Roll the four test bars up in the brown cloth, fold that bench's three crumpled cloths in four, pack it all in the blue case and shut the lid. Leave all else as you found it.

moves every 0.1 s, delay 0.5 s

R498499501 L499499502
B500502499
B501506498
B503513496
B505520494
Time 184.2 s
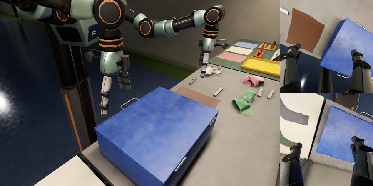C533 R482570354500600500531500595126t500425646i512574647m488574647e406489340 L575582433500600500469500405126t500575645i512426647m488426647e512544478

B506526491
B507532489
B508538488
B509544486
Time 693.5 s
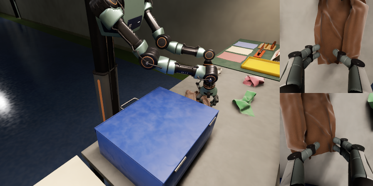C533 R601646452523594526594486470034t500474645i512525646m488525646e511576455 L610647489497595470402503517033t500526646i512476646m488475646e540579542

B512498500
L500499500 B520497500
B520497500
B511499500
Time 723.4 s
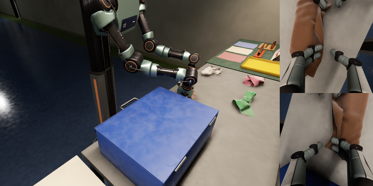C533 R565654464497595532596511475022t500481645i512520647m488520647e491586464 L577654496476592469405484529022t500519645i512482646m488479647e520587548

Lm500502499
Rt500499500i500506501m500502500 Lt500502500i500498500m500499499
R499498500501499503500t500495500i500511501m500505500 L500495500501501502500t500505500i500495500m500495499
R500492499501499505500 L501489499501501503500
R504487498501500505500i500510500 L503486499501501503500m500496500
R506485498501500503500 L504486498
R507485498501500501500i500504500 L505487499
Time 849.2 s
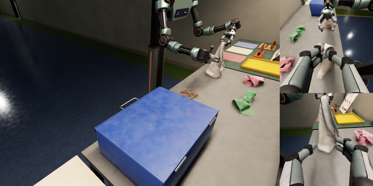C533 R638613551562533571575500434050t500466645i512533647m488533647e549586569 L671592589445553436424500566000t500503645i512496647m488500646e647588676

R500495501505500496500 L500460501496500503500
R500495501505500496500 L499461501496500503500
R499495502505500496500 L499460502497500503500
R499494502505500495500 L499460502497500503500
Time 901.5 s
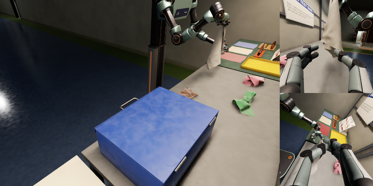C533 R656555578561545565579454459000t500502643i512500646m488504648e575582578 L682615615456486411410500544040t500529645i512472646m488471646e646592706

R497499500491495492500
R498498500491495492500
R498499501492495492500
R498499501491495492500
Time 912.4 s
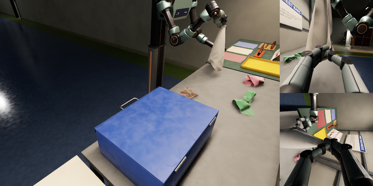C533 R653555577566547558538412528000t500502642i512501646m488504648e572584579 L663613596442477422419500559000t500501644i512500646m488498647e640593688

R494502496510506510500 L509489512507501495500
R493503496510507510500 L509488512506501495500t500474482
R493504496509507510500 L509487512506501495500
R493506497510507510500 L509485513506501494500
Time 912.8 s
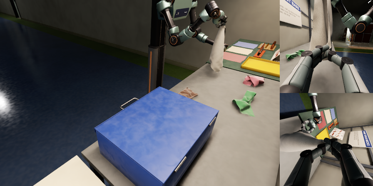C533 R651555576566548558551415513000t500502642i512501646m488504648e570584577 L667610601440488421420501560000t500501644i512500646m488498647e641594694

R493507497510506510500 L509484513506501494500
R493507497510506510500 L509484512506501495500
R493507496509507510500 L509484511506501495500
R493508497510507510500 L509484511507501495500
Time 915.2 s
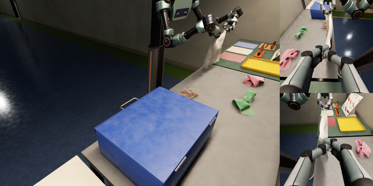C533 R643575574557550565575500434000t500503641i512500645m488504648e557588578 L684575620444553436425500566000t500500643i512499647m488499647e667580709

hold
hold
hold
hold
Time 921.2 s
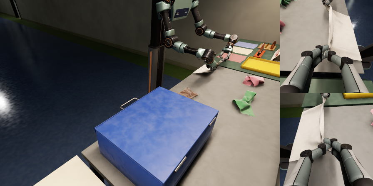C533 R652641566550567555575498434000t500503641i512501646m488504648e564590586 L693641613452567444425502566000t500500643i512499647m488499647e656587690

R513502487494501496500 L513502488496499493500
R512501489494500496500 L512501489496499494500
R507500493 L507500494
hold
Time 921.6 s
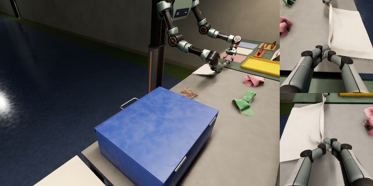C533 R660644559552569550575491435000t500503641i512501646m488504648e571585581 L701644606457569442425508566000t500500643i512499647m488499647e661582683

L500498501500500499500
L499498501
hold
hold
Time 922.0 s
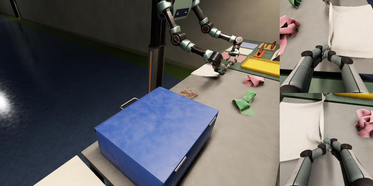C533 R665645555555570545574483435000t500504641i512501646m488505648e575582579 L706645602462569439426517565000t500500643i512499647m488499647e664579679

hold
hold
hold
hold
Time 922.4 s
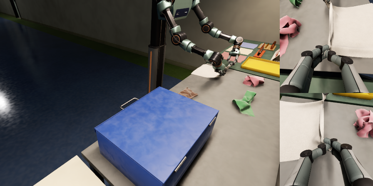C533 R665645555555570545574483435000t500504641i512501646m488504648e575582579 L706645602463570439426517565000t500500643i512499647m488499647e664580679

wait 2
R493493505499500498500 L494492506498500499500
R487487510498500496500 L487486511497500498500
R482485513498500496500 L483483514496501497500
R482484513498500496500 L482482514496501497500
R482487513498499495500 L482484515496501497500
R482489513497499494500 L481487515495500497500
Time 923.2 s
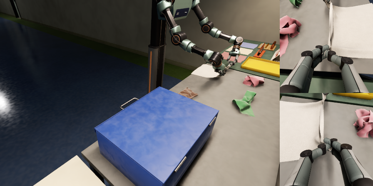C533 R665645555556570545574483435000t500504641i512501646m488505648e573584580 L706645602463570439426517565000t500500643i512499647m488499647e663581680

R482491514497499494500 L480488516494500496500
R481492515497499494500 L479489518494501496500
R480493515497499493500 L478490518493501496500
R479495515496499493500 L478492518493501496500
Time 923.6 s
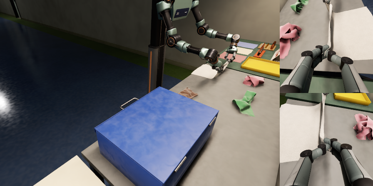C533 R658639560560568543573476436000t500504641i512501646m488505648e563591588 L699638607465568435427524564000t500500643i512499647m488499647e654588692

R480498514496499492500 L478496518493501495500
R480502514496499492500 L478500518493502494500
R480504514496499492500 L477503518492502494500
R480505514495499492500 L477505517492501495500
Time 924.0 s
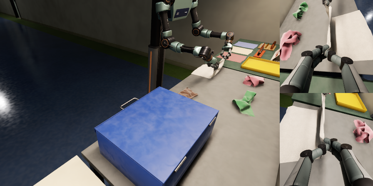C533 R651635565565565540571467438000t500504641i512501646m488505648e552595595 L691633613469564430429533562000t500500643i512500647m488499647e646592705

R481508514495499492500 L479507517493500494500
R482510513495500493500 L480510517493501494500
R484512511496500494500 L482513515493501494500
R486514510496500494500t500520486 L484515513494500494500
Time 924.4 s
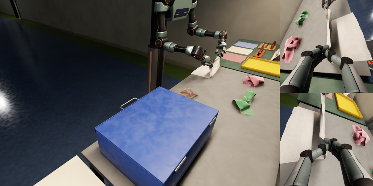C533 R643635571571559537568456441000t500504641i512501646m488504648e540597603 L682632621472560425433544559000t500500643i512500647m488499647e637592719

R487515509495500494500 L485516513494500493500
R486515510495500494500 L484517513494500493500
R486515510495500495500 L484516513494500494500
R487513509496500495500 L485515512495500494500
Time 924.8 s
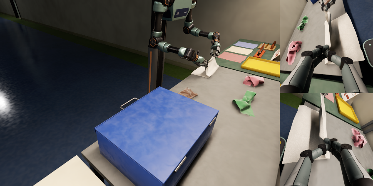C533 R636639577577554534563445445000t500504641i512501646m488504648e530596609 L673636627476554419437555555000t500500643i512500647m488499647e629591729

R492508506 L491510508497500496500
R496503502499500499500
L500501501
hold
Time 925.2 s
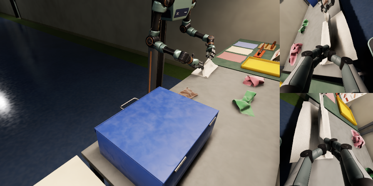C533 R630645581581550531558437449000t500504641i512501646m488504648e524595614 L667642632481549415443565550000t500500643i512500647m488499647e621590733

hold
hold
hold
hold
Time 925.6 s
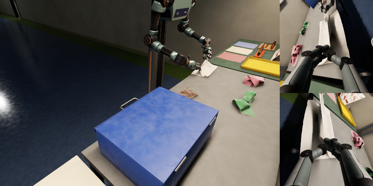C533 R628648583583548529556433451000t500504641i512501646m488504648e523595616 L664646635483546413446569547000t500500643i512500647m488499647e619589735

hold
hold
hold
hold
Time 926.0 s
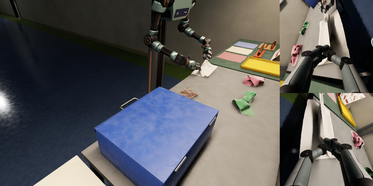C533 R628648583583548529556433451000t500504641i512501646m488504648e523595616 L664646635483546413446569547000t500500643i512500647m488499647e619589735

R502483505504499503500 L504484503503501504500
R504467509507499507500 L507469505507501509500
R506459512509499509500 L509461507508501511500
R506460512509499509500 L509463507508501511500
R506459512510499508500 L509462506508501511500
R504459511510499508500 L508462505508501512500
R501461510511499509500 L504462505508501513500
R497464509512499509500 L500463506508501513500
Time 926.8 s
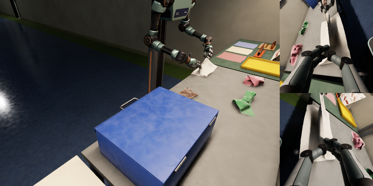C533 R629640585580551533560440447000t500504641i512501646m488504648e524595617 L666638636479550416441562552000t500500643i512500647m488499647e625586740

R494465509513499509500 L496463506507501514500
R491466508513499509500 L494464506507501514500
R490466507514499509500 L493464506507501515500
R490466507514499510500 L493464506508501515500
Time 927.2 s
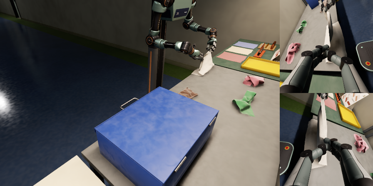C533 R631624590573555541567455441000t500504641i512501646m488505648e529596618 L669622639469555423433545559000t500500643i512499647m488499647e639580745

R490468507514499510500 L492466506508501515500
R490471508514499510500 L492469506508501515500
R488477510514499510500 L489475508508500515500
R486484511513499510500 L487481510509500514500
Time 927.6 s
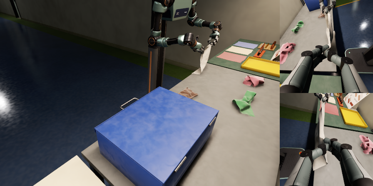C533 R628609594565556551572476435000t500504641i512501646m488505648e532597613 L668607641457556429427524564000t500500643i512499647m488499647e650571749

R485489511512500511500 L486487512509500514500
R486491511512500511500 L487490512509500513500
R487493511512500511500 L487492512509500513500
R488498510511500509500 L488496510508500511500
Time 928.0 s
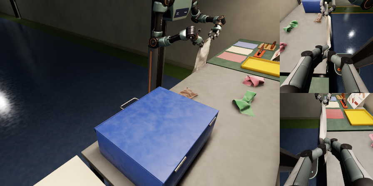C533 R625597598556554563575500434000t500504641i512501646m488505648e534597606 L665594644444554436425500566000t500499643i512499647m488500647e658564751

R489509508507500507500 L489507508507500507500
R492521506502500504500 L492520505
R495531504498499501500 L495531504501501498500
R497537502496499499500 L497537503500501496500
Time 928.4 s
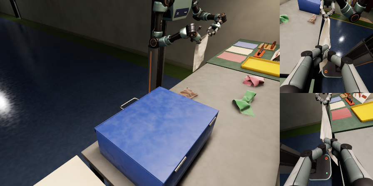C533 R619592603548550572573523436000t500504641i512501646m488505649e534597604 L659589649434550443427476564000t500499643i512498647m488500647e661560753

R497540501494499499500 L497540502500501494500
R497539501494499499500 L498539500500501494500
R500536499494499498500 L500536498499501494500
R504533496494499497500 L504533496499501493500
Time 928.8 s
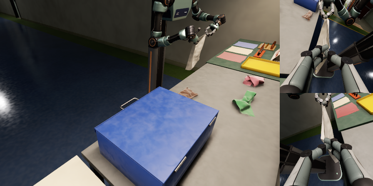C533 R615598606543549576570535438000t500504641i512501646m488505648e531597608 L655594652430548447429466562000t500499643i512498647m488501647e656566751

R510526490493499496500 L511526490498501492500
R516519485492500495500 L518520484497500492500
R520515482492500495500 L522516480496500491500
R520513481492500495500 L522514479496500491500
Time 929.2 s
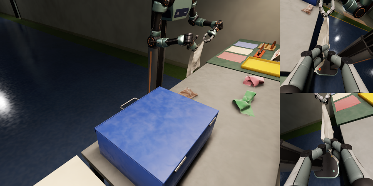C533 R615615606543553573572529437000t500504641i512501646m488505648e530596614 L655611652433553447428471563000t500499643i512498647m488501647e645577745

R520512481492500494500 L522513479495500491500
R520512481492500494500 L523514480495500492500
R520512481493500495500 L522513480496500492500
R520512481494500496500 L522513480498500493500t500477484
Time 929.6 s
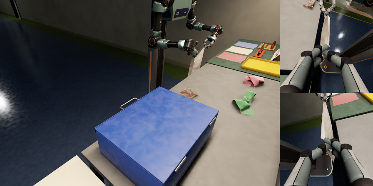C533 R619624603545557569574520435000t500504641i512501646m488505648e532597614 L659621648438557446426480565000t500498642i512498647m488501647e642583738

R520511482495500499500 L522511480499500495500
R520509482 L522511480501500497500
R520509481497501501500 L522511480502500498500
R519509481497501501500 L522511480502500497500
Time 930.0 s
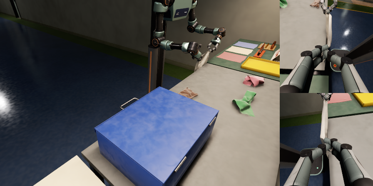C533 R629631594550561562575505434000t500504641i512501646m488505648e541597609 L671628638445560442425495566000t500498642i512498647m488501647e644589724

R520508482498500501500 L522510480502500497500
R520508483498500502500 L521510481502499498500
R520508482497500501500 L521510481502499497500
R519507482496500500500 L521509482
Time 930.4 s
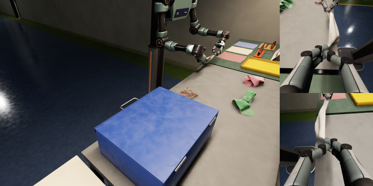C533 R638636586551563559576501434000t500504641i512501646m488505648e550596603 L680634630448563442425499566000t500498642i512497647m488500647e648590711

R517506484496500500500 L519507483500500496500
R517505485496501499500 L518506484499500495500
R516505485496501498500 L517506485499500495500
R516504485495500498500 L516505485499499495500
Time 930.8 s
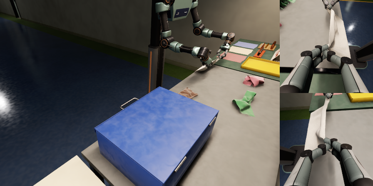C533 R647640578549566557575500434000t500504641i512501646m488505648e559593596 L690639621450566443425500566000t500498642i512497647m488500647e655588698

R515503486495500497500 L516503486498499494500
R515503487495500496500 L515503487497499493500
R513503487494500495500 L514502487496500493500
R512501488494500495500 L512501489497500494500
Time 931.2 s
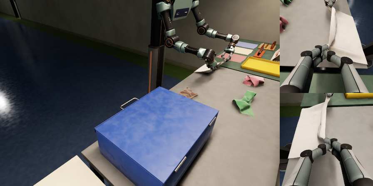C533 R655643571550568553575496434000t500504641i512501646m488505648e567590590 L698642614453568443425504566000t500498642i512497648m488500647e661584688

R507500493496501497500 L507500493498500496500
hold
hold
L499498502
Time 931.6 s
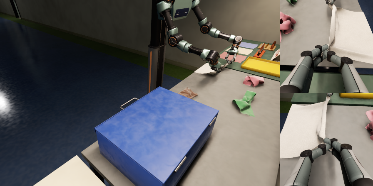C533 R662645565553569549575488435000t500504641i512501646m488505648e572587586 L705645608459569440425512565000t500498642i512497648m488500647e664580682

hold
hold
hold
hold
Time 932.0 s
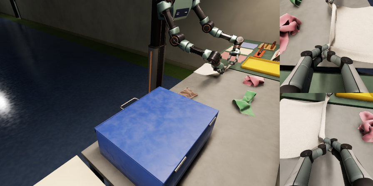C533 R665646562556570545574483435000t500504641i512501646m488505648e573586585 L708645605462569439426517565000t500498642i512497648m488500647e666579680

hold
hold
hold
hold
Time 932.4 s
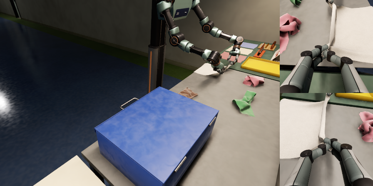C533 R665646562556570545574483435000t500504641i512501646m488505648e573586585 L708645605462570439426517565000t500497642i512497648m488500647e666579680

hold
hold
hold
hold
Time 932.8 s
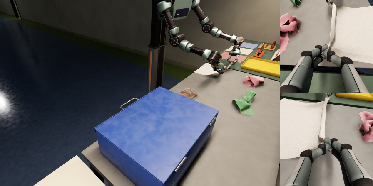C533 R665646562556570545574483435000t500504641i512501646m488505648e573586585 L708645605462570439426517565000t500497642i512497648m488500647e666579680

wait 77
R502499498 L502499498
R505500495 L505500496
R506500493 L506500494
R506500493 L505500495
L502499497
L500498500
hold
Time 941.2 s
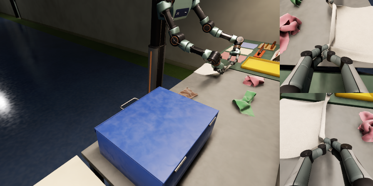C533 R667646561556570545574483435000t500504641i512501646m488505648e574585584 L710645604462569439426517565000t500498642i512497648m488500647e667577678

hold
hold
hold
hold
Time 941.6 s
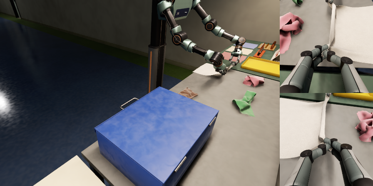C533 R669646559556570545574483435000t500504641i512501646m488505648e576583582 L711646602462569439426517565000t500498642i512497648m488500647e670574676

hold
L498498501
R498497501 L497497502
R495491504499499499500 L493491506499500498500
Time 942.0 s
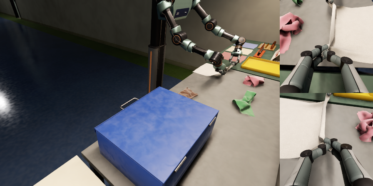C533 R668646559556570545574483435000t500504641i512501646m488505648e576583582 L711646603462570439426517565000t500498642i512497648m488500647e670574675

R492485508498499498500 L489486511498500497500
R488481512497500497500 L485483514497499497500
R486480513496500496500 L484481515496500497500
R485482514496500495500 L482483515496500496500
R484486515497500495500 L482486516496500496500
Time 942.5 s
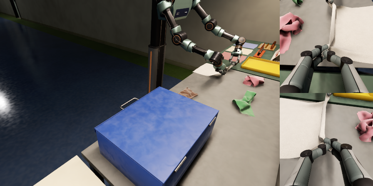C533 R668646559556570545574483435000t500504641i512501646m488505648e575584583 L711645603462570439426517565000t500498642i512497648m488500647e668577678

R481489516496500495500 L480488517495500496500
R480490517496499495500 L480490517495501495500
R479491518496499494500 L479492518495500495500
R479493518495500494500 L479493518495500495500
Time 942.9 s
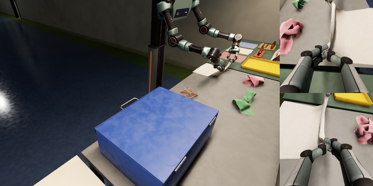C533 R664638564559569542573476436000t500504641i512501647m488504648e567590592 L705638608466569436427524564000t500498642i512497648m488500647e658586691

R478496519495500494500 L478496519495500494500
R478499519494500493500 L478498518494501494500
R479501518494500493500 L478501518494501494500
R479503518494500493500 L478503519493500493500
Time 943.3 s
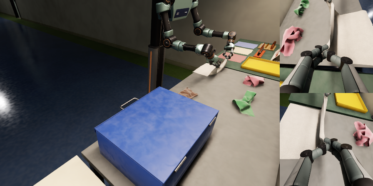C533 R656634571564567538571467438000t500504641i512501647m488504648e557595602 L698634615471567432429533562000t500498642i512497648m488500647e650591705

R480505517495499493500 L480504518494500493500
R480507517495499494500 L481506517494500494500
R482510514495500494500 L483509514494500494500
R485512512495500494500 L484512512495500494500
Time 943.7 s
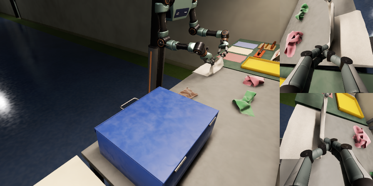C533 R648633578570564532567456440000t500504641i512501646m488504648e545597613 L689633622476564427432543560000t500498642i512497648m488500647e641591719

R486513512495500495500 L486513512496500495500
R485514512495500495500 L486514512495500495500
R486513512496500494500 L486513512495500495500
R486513511496500495500 L486513512496500495500i500526484
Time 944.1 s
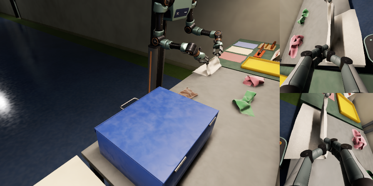C533 R640635585575560528563446445000t500504641i512501647m488504648e535596623 L681635630482559421437554555000t500498642i512497648m488500647e633589730

R489509508497500496500 L490509509497500496500
hold
L499500500
hold
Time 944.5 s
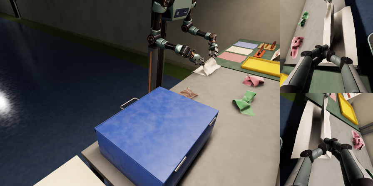C533 R634641590580555524559437449000t500504641i512501647m488504648e528594629 L676641634487555417441563551000t500498642i512498648m488500647e626588736

hold
hold
hold
hold
